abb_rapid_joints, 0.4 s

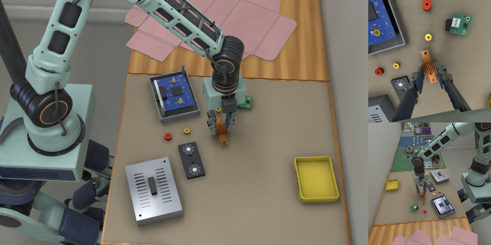R joints -41 25 -40 113 21 50 -118, 460 59 42, -1 0 -100, 95 30 -1, 30. Torso joints 238. Base. Camera 417 -712 1176, -4 56 -82, 100 6 -1
MoveAbsJ [-40.9,25.2,-40.2,112.9,21.4,49.8,-118.4], vmax, fine, tool0;
g_MoveTo 29.9;
Set_torso [238.3];
Set_base [0.0,0.0,0.0];

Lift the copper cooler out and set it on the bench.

MoveAbsJ [-39.3,26.8,-39.2,112.9,22.5,48.0,-119.8], vmax, fine, tool0;
g_MoveTo 0.5;
Set_base [-0.2,0.0,0.0];
